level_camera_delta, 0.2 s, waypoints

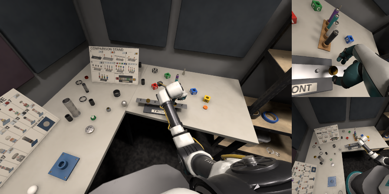R 198 626 524, 0 100 0, 60 0 80, 40, tips 15 19 125, 24 75 126, 6 75 125, -10 40 66, -22 40 59. Base. Head -18 48. Camera 736, 0 75 67, 100 0 0

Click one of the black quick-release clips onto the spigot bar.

R501500500500500500499t499500500i500501500m500501500r500500500l501500499 B500500500
